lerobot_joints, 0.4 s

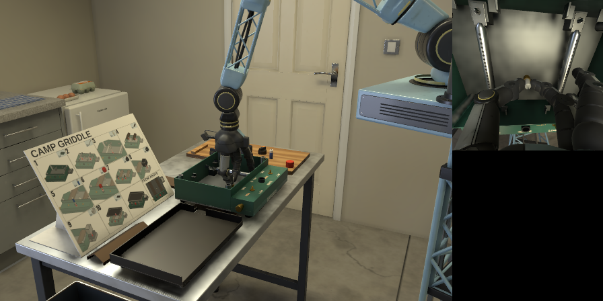R joints -38 54 -4 110 -2 18 107, 559 319 55, 2 -7 -100, 35 -93 7, 6, tips 0 -16 175, 30 95 176, 0 13 177, -30 95 176. Torso joints 700. Base. Camera -404 1228 611, 70 -64 -33, -68 -74 -1
{"j1.pos": -37.8, "j2.pos": 53.7, "j3.pos": -4.1, "j4.pos": 110.2, "j5.pos": -2.3, "j6.pos": 17.6, "j7.pos": 107.1, "grip.pos": 4, "thumb_x.pos": 0.0, "thumb_y.pos": -15.7, "thumb_z.pos": 174.7, "index_x.pos": 30.3, "index_y.pos": 94.8, "index_z.pos": 176.0, "middle_x.pos": 0.0, "middle_y.pos": 13.4, "middle_z.pos": 177.2, "ring_x.pos": -30.3, "ring_y.pos": 95.0, "ring_z.pos": 176.2, "t1.pos": 700.4, "forward.pos": 0.0, "left.pos": 0.0, "turn_left.pos": 0.0}

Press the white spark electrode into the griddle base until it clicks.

{"j1.pos": -37.8, "j2.pos": 53.4, "j3.pos": -4.0, "j4.pos": 110.3, "j5.pos": -2.3, "j6.pos": 17.8, "j7.pos": 107.1, "grip.pos": 5, "thumb_x.pos": 0.0, "thumb_y.pos": -16.7, "thumb_z.pos": 174.8, "index_x.pos": 30.3, "index_y.pos": 94.9, "index_z.pos": 175.9, "middle_x.pos": 0.0, "middle_y.pos": 14.7, "middle_z.pos": 177.5, "ring_x.pos": -30.3, "ring_y.pos": 95.3, "ring_z.pos": 175.4, "t1.pos": 700.6, "forward.pos": -0.2, "left.pos": 0.0, "turn_left.pos": 0.0}
